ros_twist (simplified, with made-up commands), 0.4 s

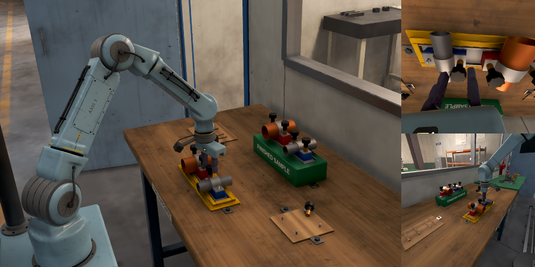R 535 158 90, 1 0 -100, -28 96 0, 37. Base. Camera 99 -1048 774, 30 86 -41, 93 -35 -6

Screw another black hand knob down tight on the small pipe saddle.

twist: {linear: {x: -0.026, y: -0.026, z: -0.001}, angular: {x: 0.00, y: 0.00, z: 2.19}}
gripper: {position: 0.037}
cmd_vel: {linear: {x: 0.000, y: 0.000}, angular: {z: 0.000}}
